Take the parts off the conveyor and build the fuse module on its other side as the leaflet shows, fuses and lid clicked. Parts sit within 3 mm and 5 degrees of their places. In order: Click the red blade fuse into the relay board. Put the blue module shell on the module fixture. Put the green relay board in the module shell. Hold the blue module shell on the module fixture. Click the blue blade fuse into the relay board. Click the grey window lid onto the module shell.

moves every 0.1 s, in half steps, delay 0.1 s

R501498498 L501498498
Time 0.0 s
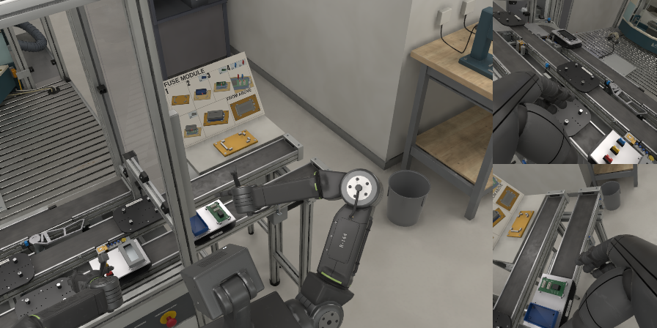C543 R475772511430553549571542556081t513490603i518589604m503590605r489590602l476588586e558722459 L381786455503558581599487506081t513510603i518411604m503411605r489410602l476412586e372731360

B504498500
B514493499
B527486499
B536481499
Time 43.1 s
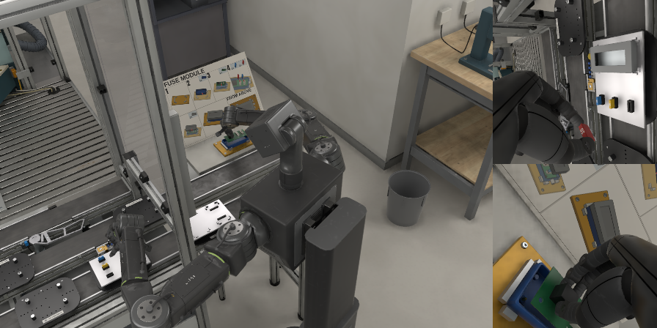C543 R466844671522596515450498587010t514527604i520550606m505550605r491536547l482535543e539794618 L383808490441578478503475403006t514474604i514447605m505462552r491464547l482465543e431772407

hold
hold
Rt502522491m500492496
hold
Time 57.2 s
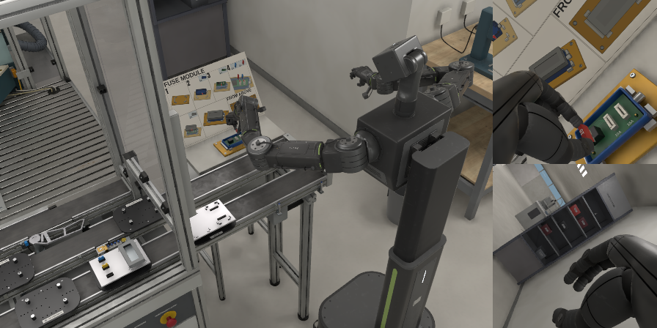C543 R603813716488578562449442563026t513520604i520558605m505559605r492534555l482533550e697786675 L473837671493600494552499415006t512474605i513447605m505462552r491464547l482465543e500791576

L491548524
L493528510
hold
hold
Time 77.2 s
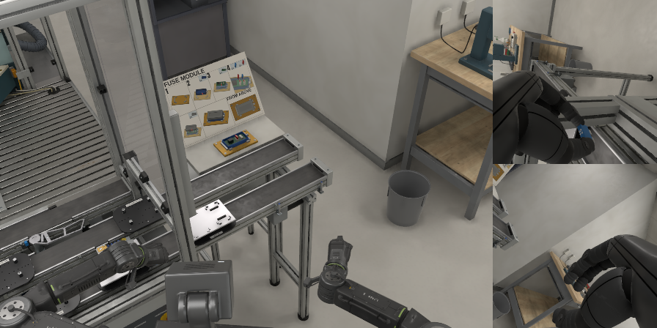C543 R554813485534578554505442581026t513520604i520558605m505559605r492534555l482533550e595786391 L418822488479585549405494471006t513474605i514447606m506462553r492464547l482465543e345780415

L575484461516510508500e521510542
L552490473512508504500e517504532
L528494484
hold
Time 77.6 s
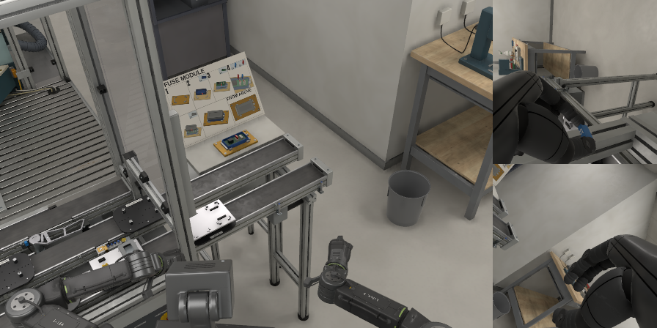C543 R554813485533578554505442581026t513520604i520558605m505559605r492533555l482533550e595786391 L430819482479579557403492475007t514474605i514447606m506462553r492464547l482465543e349782422

hold
hold
hold
B501498501
B504495502
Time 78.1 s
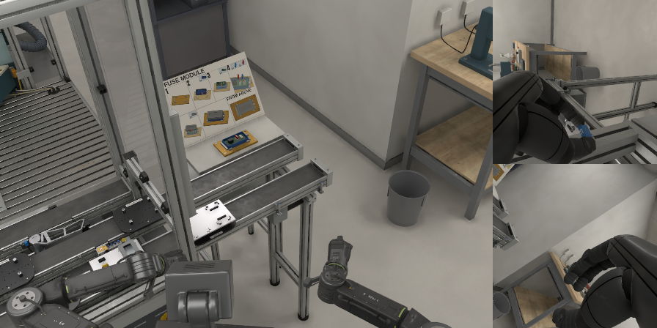C543 R554813485533578554505442581026t513520604i520558605m505559605r492533555l482533550e595786391 L431819482479579558403492476007t515474605i514447606m506462553r492464547l482465543e349782422

B507491504
B511487507
B514483509
B516480510
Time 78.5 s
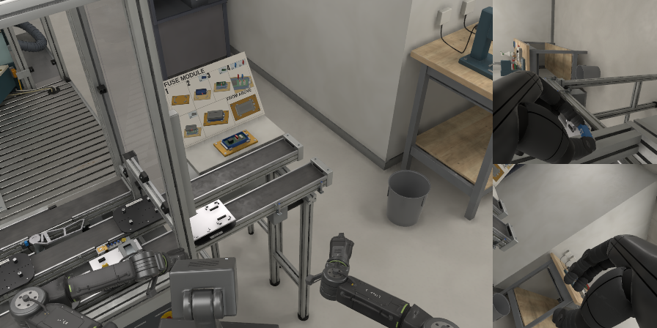C543 R556813488533577554504442581026t513520604i520558605m505559605r492533555l482533550e599786396 L432819484479579557404492475007t515474605i514447606m506462553r492464547l482465543e352782424

B519477511
B522473513
B525470515
B527467517
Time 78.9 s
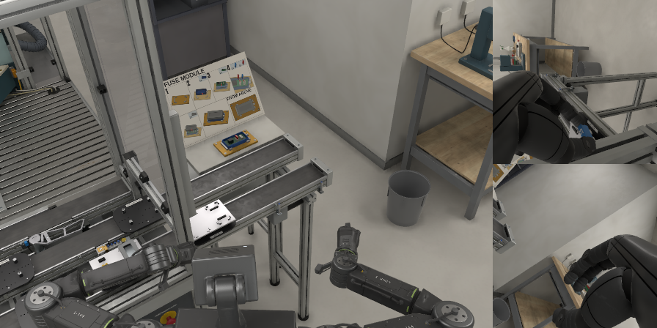C543 R563813499531577555501442581026t513520604i520558605m505559605r492534555l482533550e608786407 L439819490477579557404492472007t515474605i514447606m506462553r492464547l482465543e361782427

B530464519
B532461520
B535458521
Lt501486495i501516494 B537456522
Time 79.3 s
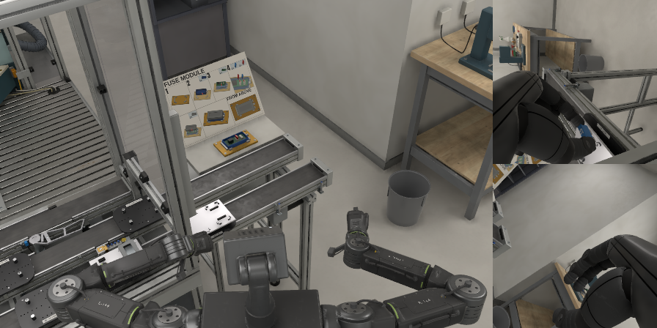C543 R572813515528577557497442581026t513520604i520558605m505559605r492534555l482533550e623786427 L449819499473579555406492466007t515474605i514447606m506462553r492464547l482465543e375782432

B538454523
B540451524
B542449526
B544448527
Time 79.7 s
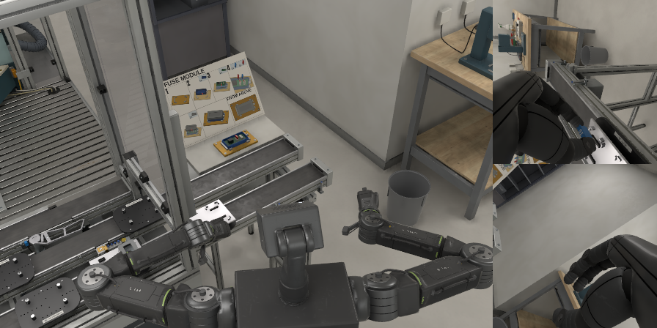C543 R583813537524577559491442581026t513520604i520558605m505559605r492534555l482533550e639786452 L461819513470579553409492460007t514474604i513448606m506462553r492464547l482465543e392782440

B545447527
B546446527
Lt500485496 B546445528
B547444529
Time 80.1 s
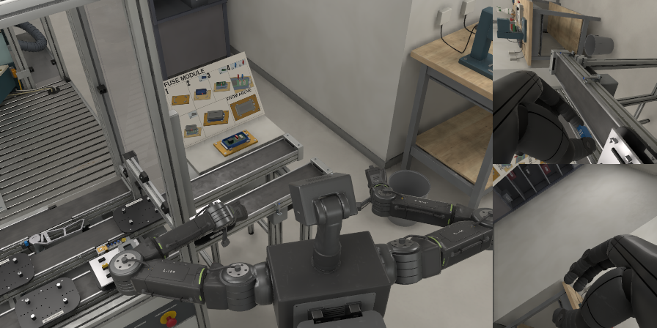C543 R593813564519578560484442580026t513520604i520558605m505559605r492534555l482533550e656786484 L474819529465579550412492452007t514474604i513448606m506462553r492464547l482465543e411782451

L501498496 B548443529
B548443529
B548443529
B547443529
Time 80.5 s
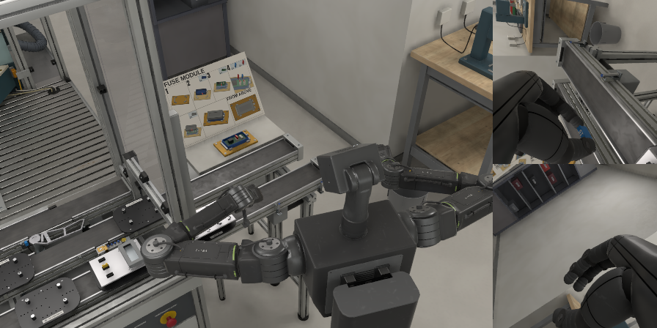C543 R602813593513578562477442578026t513520604i520558605m505559605r492533555l482533550e672786519 L486819548461579547417492445007t514474605i513448605m506462553r492464547l482465543e430782465

B547444528
B547445528
B546445528
B545446527
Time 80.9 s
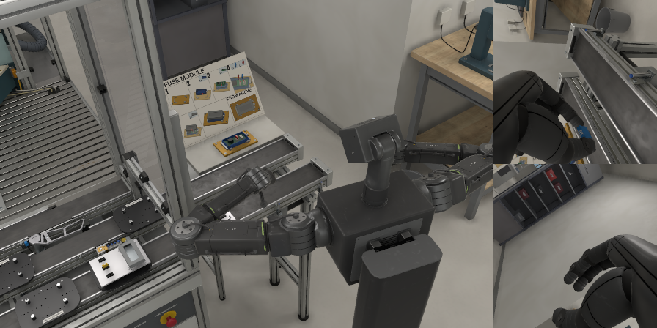C543 R608813622508578563471442576026t513520604i520558605m505559605r492534555l482533550e684786555 L497819567457579544422492438007t514474605i513448605m506462553r492464547l482465543e447782479

B543448526
B542450526
B541452525
B539453523
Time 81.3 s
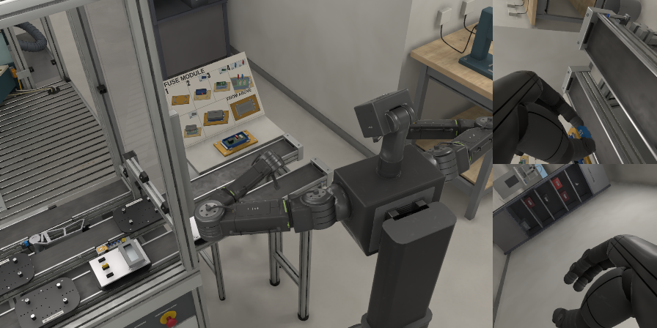C543 R611813650503578563465442573026t513520604i520558605m505559605r492534555l482533550e692786589 L505819586453579540428492432007t514474605i513448605m506462553r492464547l482465543e463782494

B537455522
B535458521
Lt500485495 B532461520
B530464519
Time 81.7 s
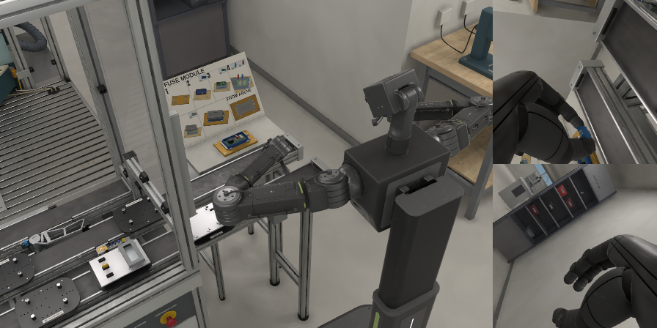C543 R612813674498578563460442571026t513520604i520558605m505559605r492534555l482533550e697786618 L510819603451579536432492427007t514474605i513448605m506462553r492464547l482465543e475782509

B527467517
B525470515
B522473514
B520476512
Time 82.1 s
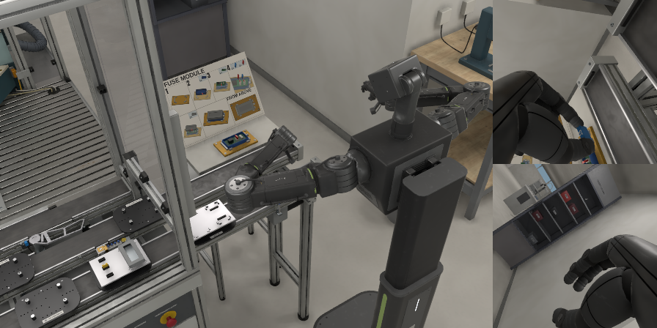C543 R611813692495578563456442568026t513520604i520558605m505559605r492533555l482533550e699786641 L513819616449579534436492423007t513474605i513448606m506462553r492464547l482465543e483782519

B517479510
B513483508
B510487507
B508491505
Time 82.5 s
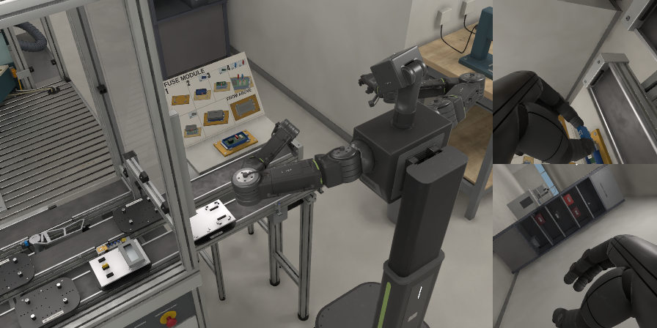C543 R610813703493578563454442567026t513520604i520558605m505559605r492534555l482533550e700786655 L515819624448579532439492421007t513474605i513448606m506462553r492464547l482465543e488782526

B505494503
hold
hold
hold
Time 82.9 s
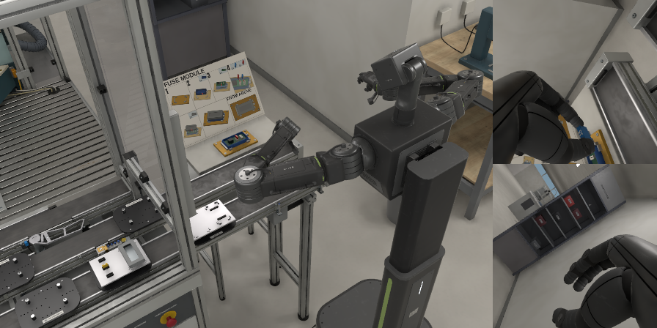C543 R610813706492578563453442566026t513520604i520558605m505559605r492534555l482533550e700786659 L516819626447579532440492421007t513474605i513448606m506462553r492464547l482465543e489782528

hold
hold
hold
hold
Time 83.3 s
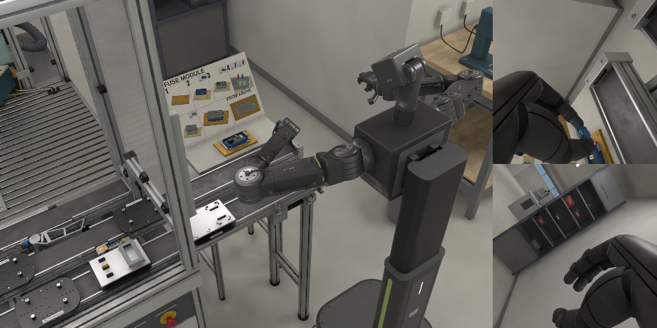C543 R610813706492577563453442566026t513520604i520558605m505559605r492534555l482533550e700786659 L516819626448579532440492421007t513474605i513448606m506462553r492464547l482465543e489782528

hold
L501498498
L495502506500494497500
L487504515502488494500
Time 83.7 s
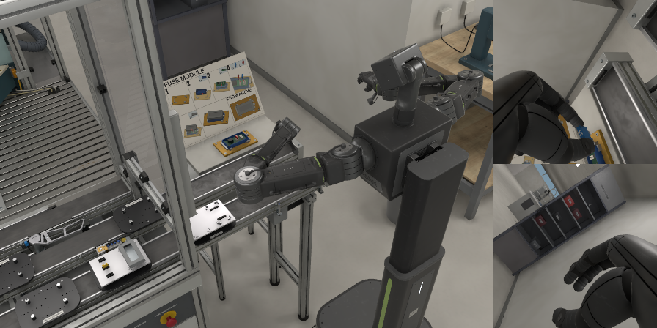C543 R610813706492577563453442566026t513520604i520558605m505559605r492534555l482533550e700786659 L516819626448579532440492421007t513474605i513448606m506462553r492464547l482465543e489782529

L477510530503478490500
L468512544504470485500
L461516553503462481500
L457516558504458480500
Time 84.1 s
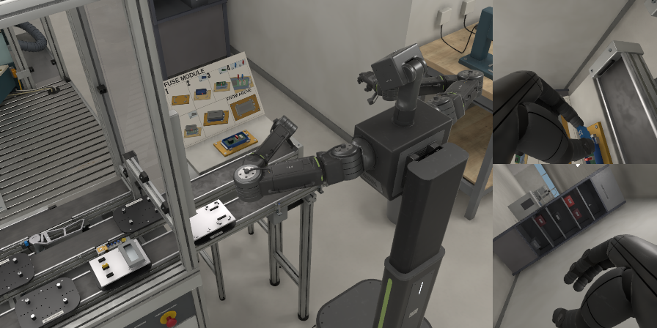C543 R610813706492578563453442566026t513520604i520558605m505559605r492534555l482533550e700786659 L511821631449582526450497413007t513474605i513448606m506462553r492464547l482465543e489784532

L456518559505458478500
L456518559507456480500
L456516559507456480500
L454516561505456481500
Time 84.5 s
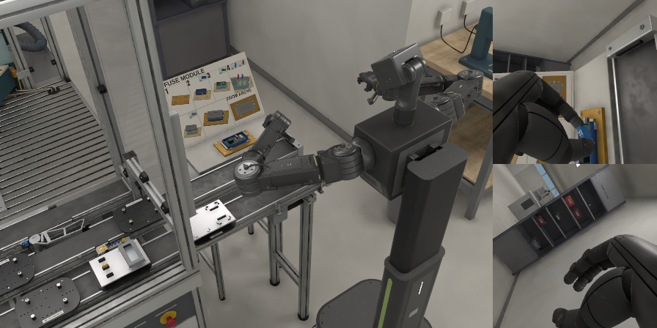C543 R610813706492578563453442566026t513520604i520558605m505559605r492533555l482533550e700786659 L504824641455588516473503404007t513474605i513448606m506462553r492464547l482465543e489787542

L454518561504456480500
L454518561505456478500e510516563
L454518561505456478500e511512561
L453518560507456480500
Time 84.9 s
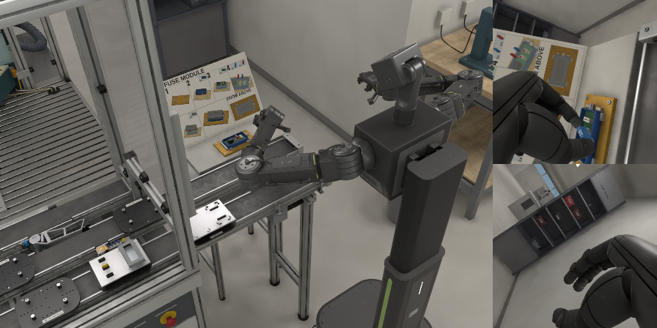C543 R610813706492578563453442566026t513520604i520558605m505559605r492534555l482533550e700786659 L497828651463593507498507400007t513474605i513448605m506462553r492464547l482465543e490791552

L453518560505458481500
L453516560505458481500
L453518560507456480500
L453518560507456480500
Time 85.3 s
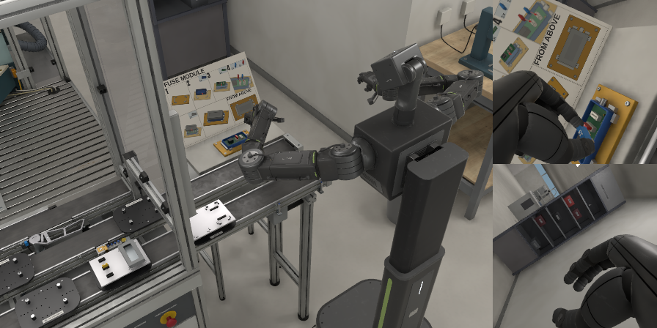C543 R610813706492578563453442566026t513520604i520558605m505559605r492534555l482533550e700786659 L489831662474596502523508403007t513474605i513448605m506462553r492464547l482465543e493793562

L454520558505456478500
L454524558505458481500
L457540555504464485500
L462556549503474490500
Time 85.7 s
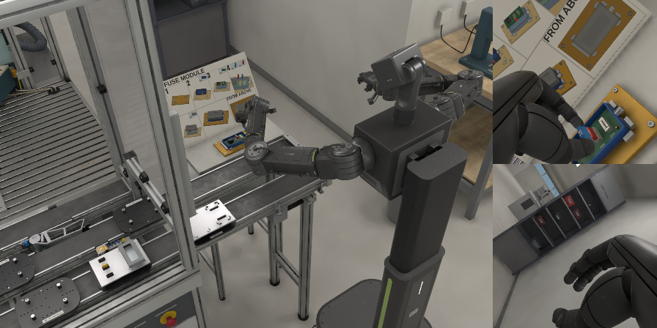C543 R610813706492578563453442566026t513520604i520558605m505559605r492533555l482533550e700786659 L482835672486599499547506412007t513474605i513448605m506462553r492464547l482465543e498795574

L472558537502484494500
L484548523
L492530509
hold
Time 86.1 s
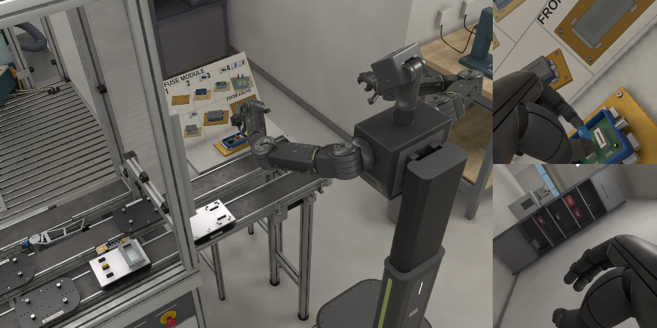C543 R610813706492578563453442566026t513520604i520558605m505559605r492534555l482533550e700786659 L477844678490600498555504417007t513474605i513448605m506462553r492464547l482465543e504798584

hold
L500500497
hold
hold
L498502499500502497500
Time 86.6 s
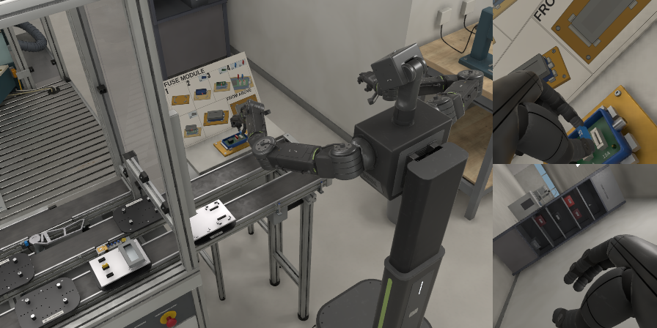C543 R610813706492578563453442566026t513520604i520558605m505559605r492533555l482533550e700786659 L477845678490599499555505417007t513474605i513448605m506462553r492464547l482465543e505798584

L498504499498502496500
L498508499497504495500
L500512500497504495500
L500514500
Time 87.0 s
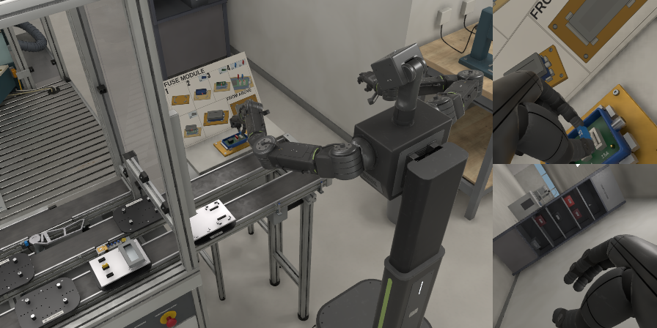C543 R610813706492578563453442566026t513520604i520558605m505559605r492533555l482533550e700786659 L477846679492600498554502416007t513474605i513448605m506462553r492464547l482465543e505798585

L500514497
hold
hold
hold
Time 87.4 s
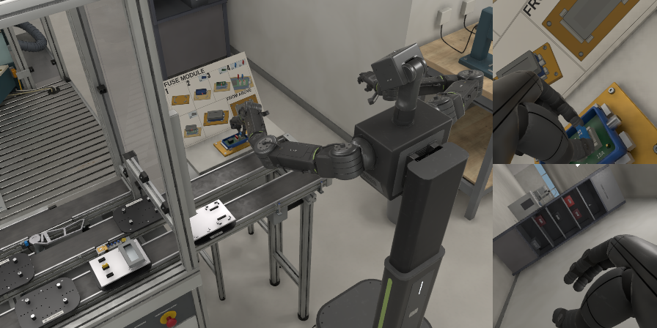C543 R610813706492578563453442566026t513520604i520558605m505559605r492534555l482533550e700786659 L477848679493600497554501416007t513474605i513448605m506462553r492464547l482465543e506799586

hold
L500506494503500503500t502476491i505524490m500501501r500500501l500500501
L500510494507500504500t504465482i507534480
L499512492509502505500t505463480i508535478r499500500
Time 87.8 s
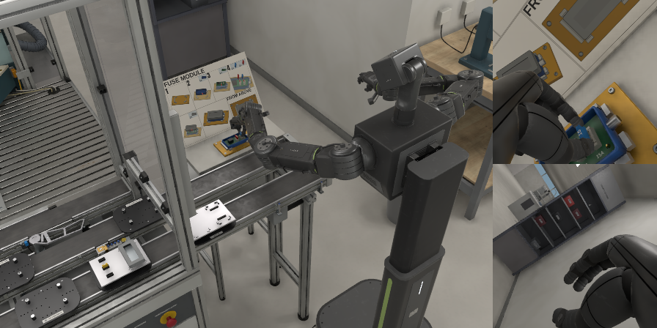C543 R610813706492578563453442566026t513520604i520558605m505559605r492533555l482533550e700786659 L477848679493600498553502416006t512474605i513448605m506462553r492464548l482465543e506799586

L499514492507502504500m500500499
Li508535478l500500499
L498512496502500501500
hold
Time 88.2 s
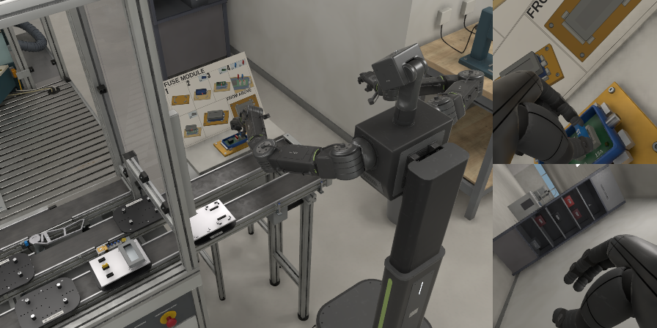C543 R610813706492577563453442566026t513520604i520558605m505559605r492534555l482533550e700786659 L477849678490600502553507415005t512473604i513448605m506463553r491464547l481465543e505801583

hold
hold
L498510496502500501500
L498512496503500503500
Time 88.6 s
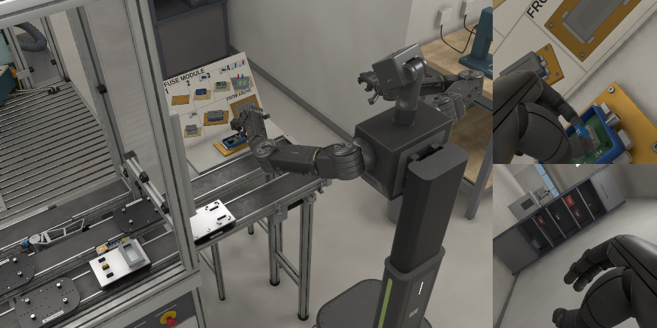C543 R610813706492577563453442566026t513520604i520558605m505559605r492534555l482533550e700786659 L477849679490599503553507415005t512473604i513448605m506463553r491464547l481465542e505801583

L498516496503500503500
L498520496503500503500
L498520496
hold
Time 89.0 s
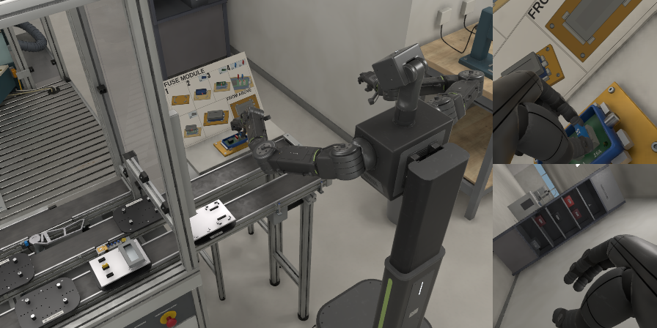C543 R610813706492577563453442566026t513520604i520558605m505559605r492533555l482533550e700786659 L477850678488599505553510416005t512473604i513448605m506463553r491464547l481465542e505801582

L498514496
hold
hold
L498506496e497494500
L498498496
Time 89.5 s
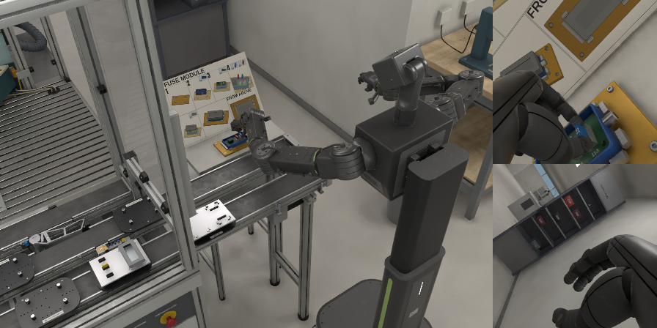C543 R610813706492577563453442566026t513520604i520558605m505559605r492534555l482533550e700786659 L477850678488599505553511416004t512472604i513447605m506463553r491464547l481465542e505802582

hold
Lt504473488i506529485
L498500496t501490497i502511497
Lt499500500i500499500
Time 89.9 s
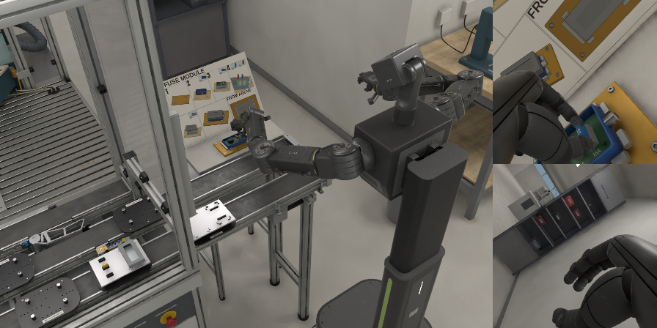C543 R610813706492578563453442566026t513520604i520558605m505559605r492533555l482533550e700786659 L477850679488599505553510416005t513473604i513448605m506463553r491464547l481465542e504801582

Lt500501500i500499500
Lt500501500i500498500
Lt500502500i500498500
Lt500506499i500495499m500500502r500500501l500500501
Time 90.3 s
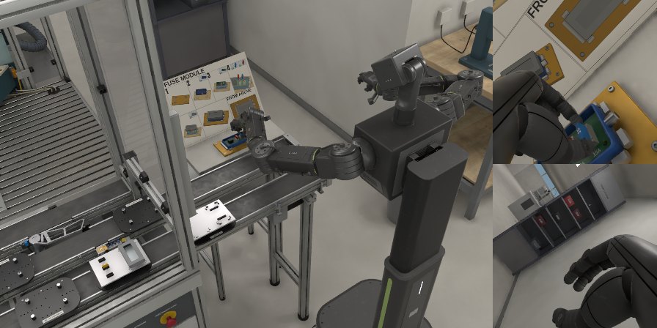C543 R610813706492578563453442566026t513520604i520558605m505559605r492534555l482533550e700786659 L476850678488599505553510416009t513475605i513445606m506463553r491464547l481465542e504801582

Lt500507499m500501505r500501504
Lt500504500i500498500r500501503l500501503
Lm500500505r500501506l501502505
L500496497m500500505
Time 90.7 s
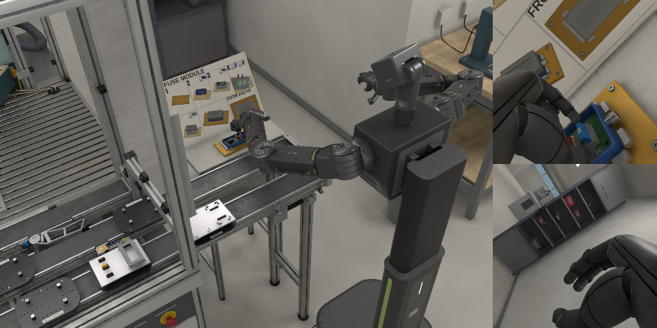C543 R610813706492578563453442566026t513520604i520558605m505559605r492533555l482533550e700786659 L476850678488599505553510416015t512480604i513441605m506464557r491465550l481466545e504801582

L500480497l500500503
L501460496l500500501
L504430493502502501500m500500501r500500501l500500501
L509412486502506504500l501500501
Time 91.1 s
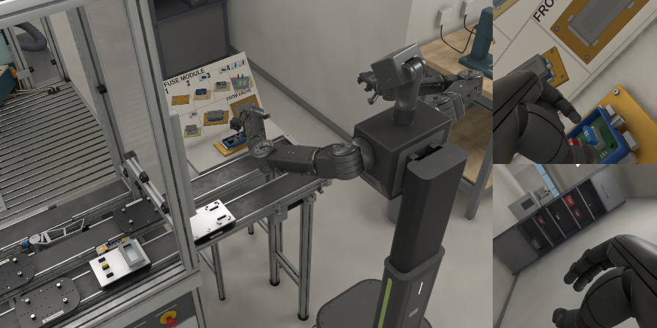C543 R610813706492578563453442566026t513520604i520558605m505559605r492534555l482533550e700786659 L476846678488599505553510416016t512480604i513441606m506464561r491466555l481467548e503800581

L523416470502516510500
L537434447503528515500l501500501
L548454430505536519500
L554466423505540522500
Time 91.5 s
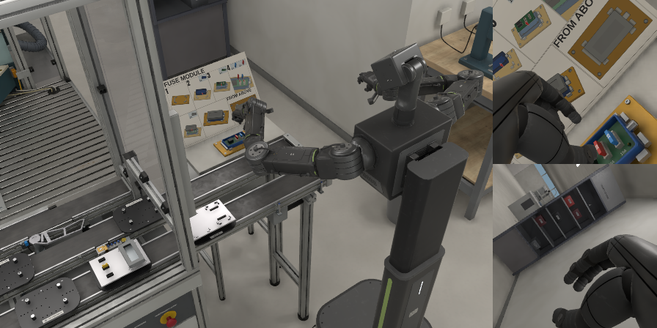C543 R610813706492578563453442566026t513520604i520558605m505559605r492534555l482533550e700786659 L480834673483598508543515411016t512480604i513441606m506464562r491466555l482467550e498796575

L557472420505540522500e468490408
L557476420504542524500e472484409
L557476420504542524500
L556476421504542524500
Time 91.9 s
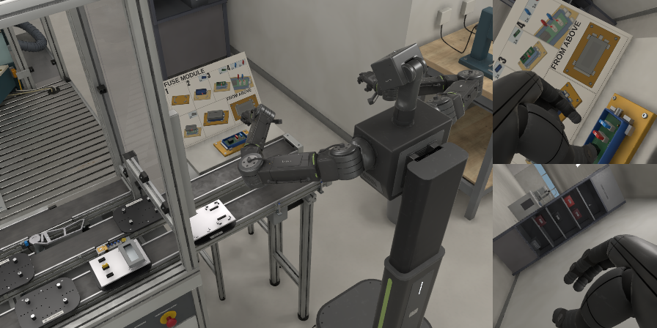C543 R610813706492578563453442566026t513520604i520558605m505559605r492534555l482533550e700786659 L489828661472594516519522404016t512480604i513441606m506464562r491466555l482467550e492795559

L556476421505542522500
L557476420505542522500
L557476420505542522500
L556476421505542525500
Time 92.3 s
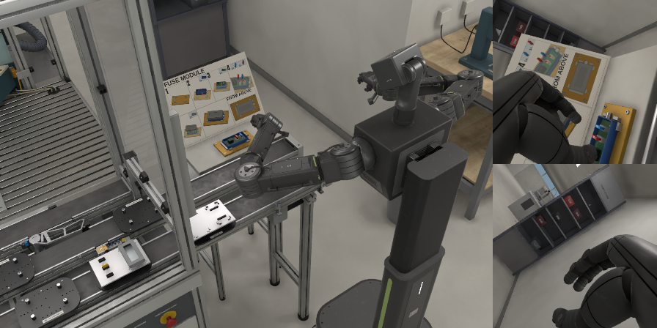C543 R610813706492578563453442566026t513520604i520558605m505559605r492534555l482533550e700786659 L497824649464589527493526404016t512480604i513441606m506464562r491466555l482467550e490792544

L556476421505542525500
L556476421504542524500
L553478427505540522500
L548480433505536519500
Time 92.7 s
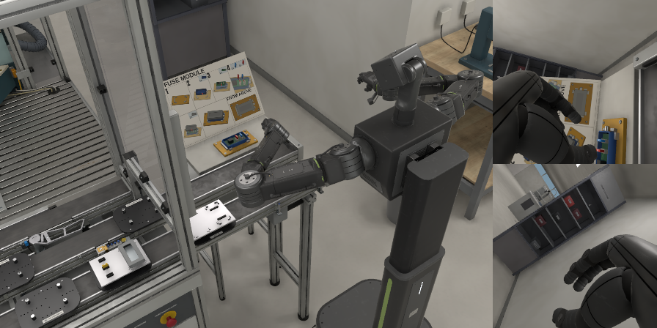C543 R610813706492578563453442566026t513520604i520558605m505559605r492533555l482533550e700786659 L506820636459583539467526409016t512480604i513441606m506464562r491466555l482467550e490787530

L537484447503528515500
L526488462501520511500
L515494479500512506500
L509496489
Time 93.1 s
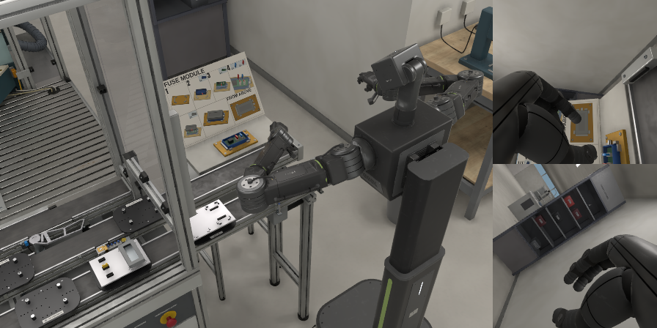C543 R610813706492577563453442566026t513520604i520558605m505559605r492533555l482533550e700786659 L512817628458578546452524416016t512480604i513441606m506464562r491466555l482467550e492783520

hold
hold
hold
B499501500
B497504499
